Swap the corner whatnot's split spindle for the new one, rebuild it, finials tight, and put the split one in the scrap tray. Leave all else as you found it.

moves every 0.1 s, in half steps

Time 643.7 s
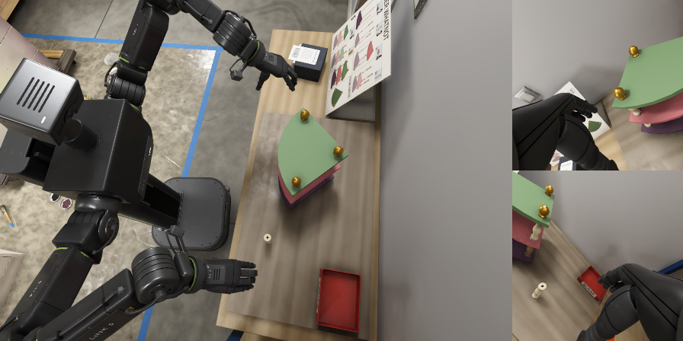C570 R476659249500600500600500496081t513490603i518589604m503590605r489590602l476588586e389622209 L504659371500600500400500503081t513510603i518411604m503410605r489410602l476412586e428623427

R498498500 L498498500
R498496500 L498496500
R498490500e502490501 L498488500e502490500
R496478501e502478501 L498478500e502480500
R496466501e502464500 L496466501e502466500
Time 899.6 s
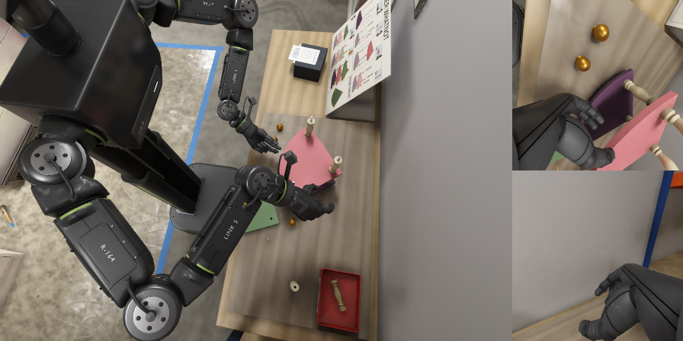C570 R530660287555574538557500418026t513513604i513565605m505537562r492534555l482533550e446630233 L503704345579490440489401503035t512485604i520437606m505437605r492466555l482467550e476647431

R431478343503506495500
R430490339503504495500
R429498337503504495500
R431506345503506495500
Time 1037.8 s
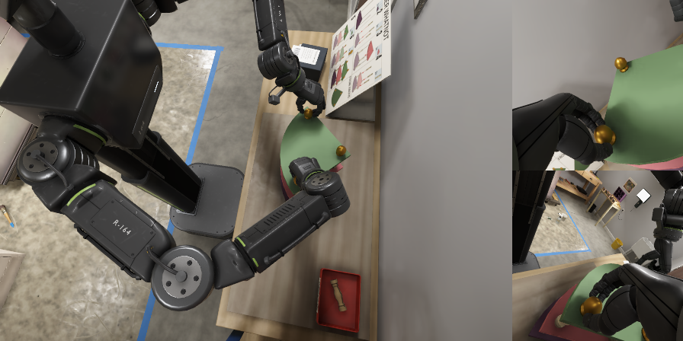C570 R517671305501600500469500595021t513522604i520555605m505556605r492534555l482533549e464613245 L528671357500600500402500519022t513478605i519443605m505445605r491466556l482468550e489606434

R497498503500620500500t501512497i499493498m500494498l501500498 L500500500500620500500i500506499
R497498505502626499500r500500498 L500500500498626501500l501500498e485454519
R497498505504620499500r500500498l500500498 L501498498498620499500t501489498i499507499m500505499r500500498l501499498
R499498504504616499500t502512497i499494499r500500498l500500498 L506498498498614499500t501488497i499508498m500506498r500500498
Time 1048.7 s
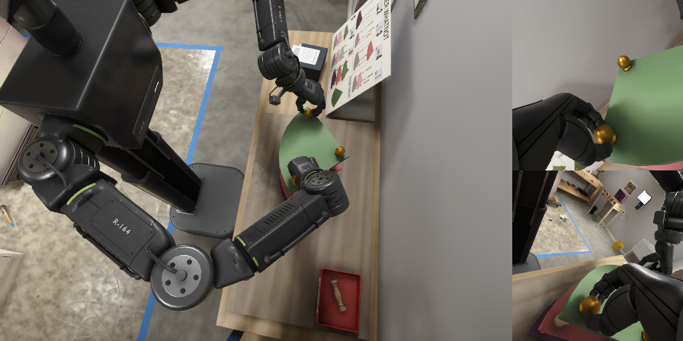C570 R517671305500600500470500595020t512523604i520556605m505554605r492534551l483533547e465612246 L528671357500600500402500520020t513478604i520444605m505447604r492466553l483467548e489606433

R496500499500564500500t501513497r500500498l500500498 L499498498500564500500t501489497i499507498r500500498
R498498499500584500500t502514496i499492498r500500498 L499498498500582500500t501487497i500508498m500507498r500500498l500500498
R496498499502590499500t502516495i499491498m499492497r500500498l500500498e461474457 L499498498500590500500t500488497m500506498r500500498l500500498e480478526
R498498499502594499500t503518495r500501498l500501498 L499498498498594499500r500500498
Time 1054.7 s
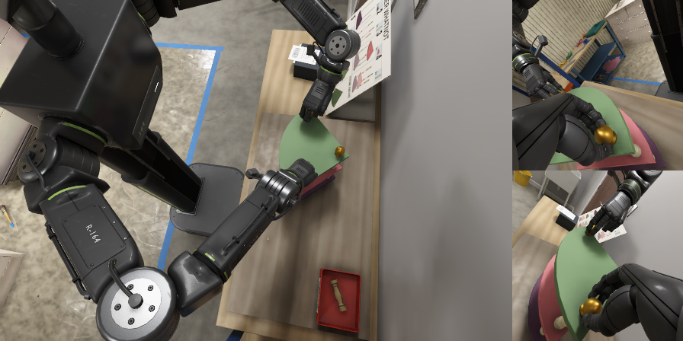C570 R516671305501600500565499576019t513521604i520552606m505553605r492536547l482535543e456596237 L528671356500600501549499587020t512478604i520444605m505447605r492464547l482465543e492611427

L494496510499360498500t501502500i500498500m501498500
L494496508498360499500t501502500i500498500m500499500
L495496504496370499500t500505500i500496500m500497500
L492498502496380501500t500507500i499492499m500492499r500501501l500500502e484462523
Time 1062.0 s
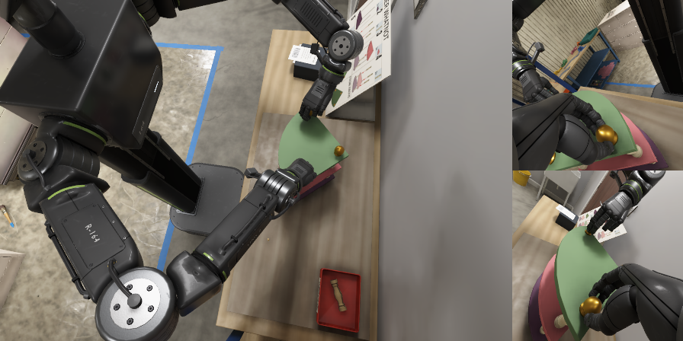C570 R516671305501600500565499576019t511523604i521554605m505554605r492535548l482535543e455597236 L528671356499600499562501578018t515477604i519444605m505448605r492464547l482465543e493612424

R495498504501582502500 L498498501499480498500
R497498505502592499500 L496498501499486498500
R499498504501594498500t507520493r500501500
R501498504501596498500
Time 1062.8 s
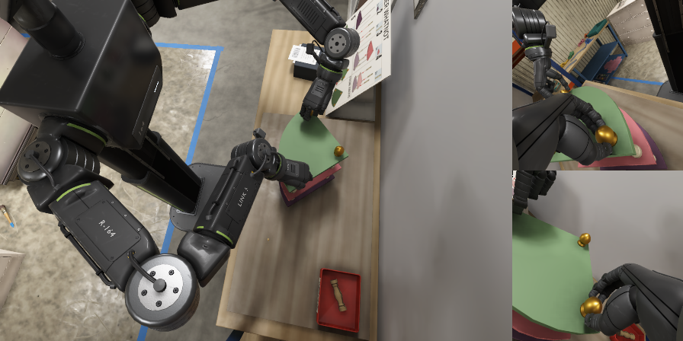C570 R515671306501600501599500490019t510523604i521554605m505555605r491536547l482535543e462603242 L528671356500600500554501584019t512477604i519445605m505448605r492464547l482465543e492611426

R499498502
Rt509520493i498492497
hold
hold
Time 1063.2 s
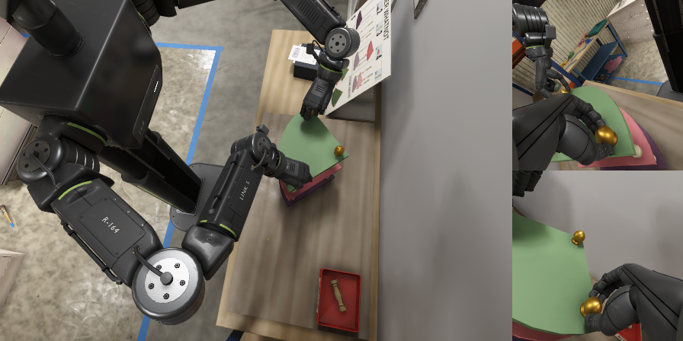C570 R515671306501600500599499483019t510523604i520554605m505555605r491536547l482535543e463603243 L528671357500600500554501584019t512478604i519445605m505448605r492464547l482465543e492611426

Rt505510498i499496499m500495498 Lt499490497i500505498m500502499
Rt499500500i501500500m500499500 Lt500499500i500499500m500500501
Rt500499500i500501500m500501500 Lt500501500m500499500
Rt500499500i500502500m500502500 Lt500501500i500498500m500498500
Rt501499500i500502500m500502500 Lt500501499i500498500m500497499
Rt501498500i500503500m500503500 Lt500502500i500497500m500497500
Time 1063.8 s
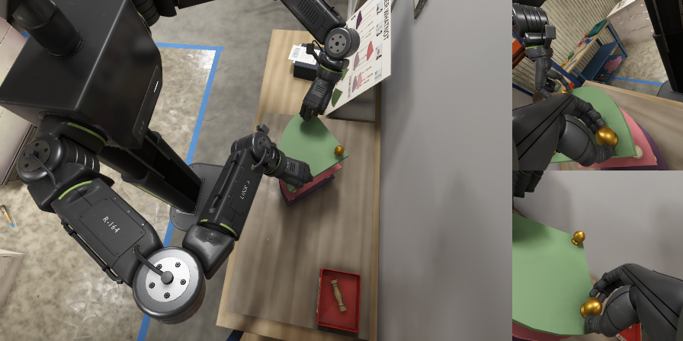C570 R515671306501600500599499483023t509521604i521556605m505557605r491536547l482535543e463603243 L528671356500600499554501584024t512481605i519443605m505446605r492464547l482465543e492611426

Rt502491500i500508501m500509500r500498502l500500502 Lt500507499i500491500m500490500r500500502l500502502
Rt502491500i500509500m500509500r500497503l500499503 Lt500509500i500491500m500489500r500501503l500501502
Rt502493500r500498505l501498505 Lt500506500m500490500r500502506l501502505
Ri499504500l500499503 Ll500501503
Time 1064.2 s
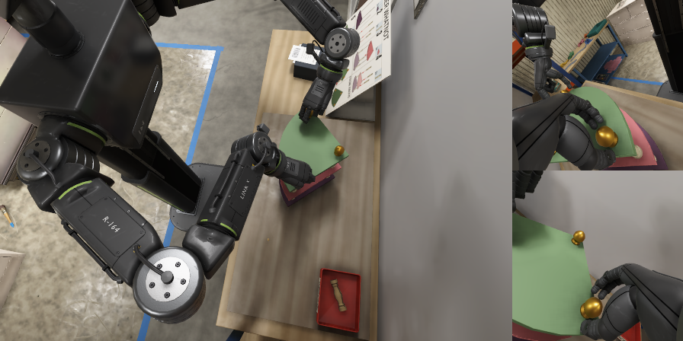C570 R515671306501600500599499483040t511513604i521565605m505566605r491533550l482534545e463603243 L528671356500600500554501584041t512488604i519434605m505435605r492465550l482466545e492611426

Rt501499500r500500503 Ll500500501
Rl500500501 Lr500500502l500501502
Rr500500502l501500501 Lr500500502l501501502
hold
Rr500500502l500500501 Lr500500502l501500501
Rl500500501
Rl500500501 Ll500500501
Rl500500501
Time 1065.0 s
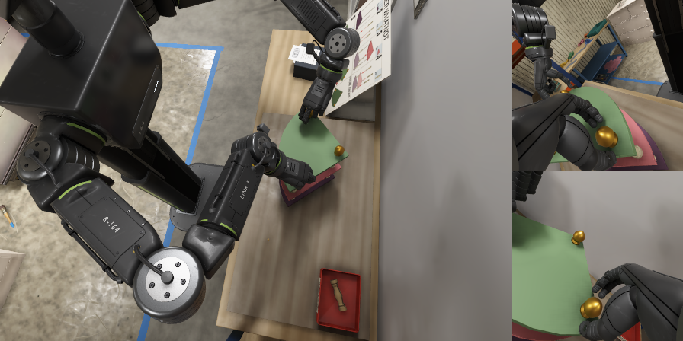C570 R515671306501600500599499483042t512512604i520567605m505567605r491533555l482533549e463603243 L528671356500600500554501584043t512489604i520433605m505433605r492466556l482468550e492611426

Ll500500501
hold
Rl501500501 L498498499
L497498497
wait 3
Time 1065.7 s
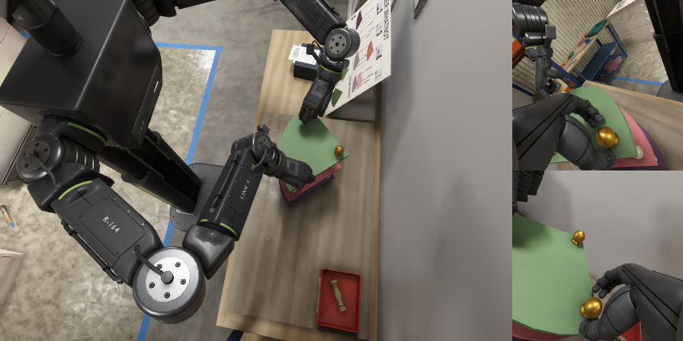C570 R515671306501600500599499483042t512512604i520567605m505567605r491533555l482533550e463603243 L528671356500600500554501584043t512489604i520433605m505433605r492466556l482468550e492611426

hold
R496476501e501478504 L498478501
R496454499e496452499 L497456503
R486438494e487444491 L491440511
R472438483e476448482 L480438524
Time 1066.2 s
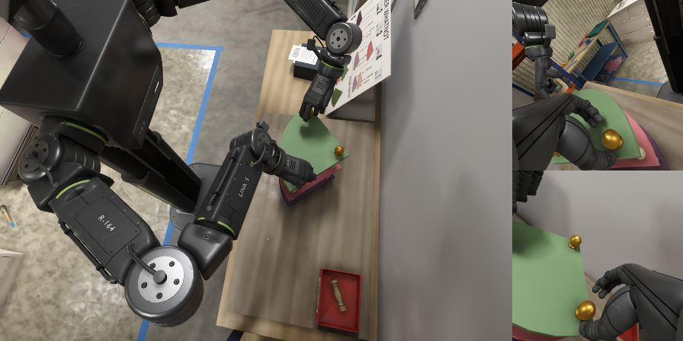C570 R515666306501600500599499483042t512512604i520567605m505567605r491533555l482533550e462598243 L528666356500600500554500584043t512489604i520433605m505433605r492466556l482468550e492609427

R444446464e457448466 L460446551
R421458447e435452446 L443458576
R408468439 L434468589
R408476441 L435474587
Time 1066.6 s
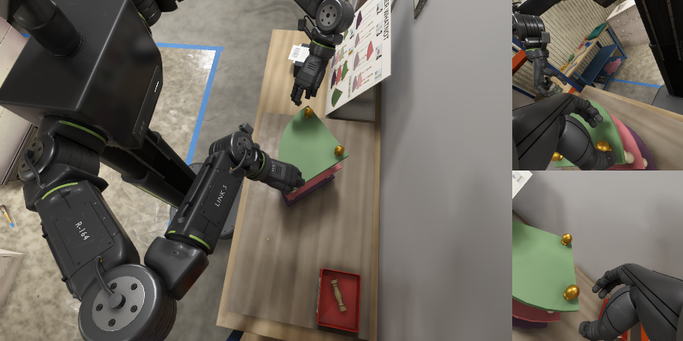C570 R505658299501600500599499483042t512512604i520567605m505567605r491533555l482533550e453590236 L521658366500600500554500584043t512489604i520433605m505433605r492466556l482468550e486605438

R426482452 L447480569
R446490463 L462488550
R469494480 L479494529
R487498489
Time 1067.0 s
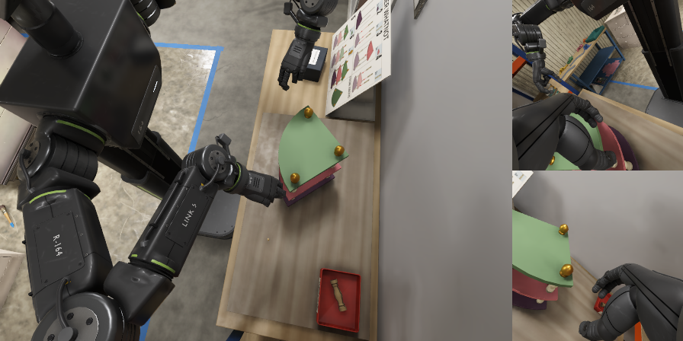C570 R496656293501600500599499483042t512512604i520567605m505567605r491533555l482533550e444591229 L514656375500600499554500584043t512489604i520433605m505433605r492466556l482468550e479604448

hold
hold
hold
hold
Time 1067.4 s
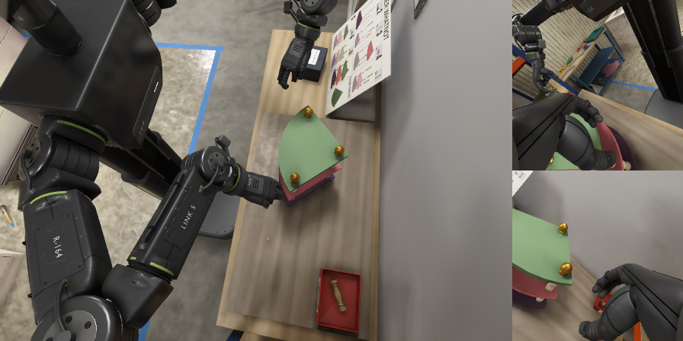C570 R495656292501600500599499483042t512512604i520567605m505567605r491533555l482533550e443591228 L514656376500600500554501584043t512489604i520433605m505433605r492466556l482468550e479604448

hold
hold
hold
hold
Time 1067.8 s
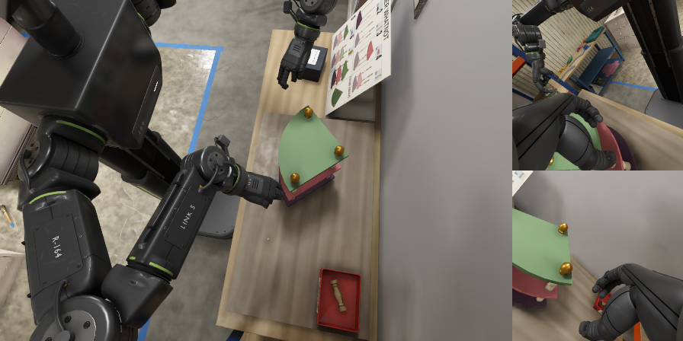C570 R495656292501600500599499483042t512512604i520567605m505567605r491533555l482533550e443591228 L514656376500600500554500584043t512489604i520433605m505433605r492466556l482468550e479604448

hold
hold
hold
hold
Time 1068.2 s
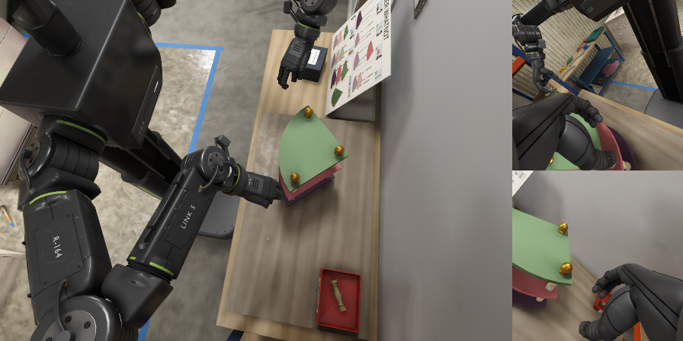C570 R495656292501600500599499483042t512512604i520567605m505567605r491533555l482533550e443591228 L514656376500600500554500584043t512489604i520433605m505433605r492466556l482468550e479604448

done
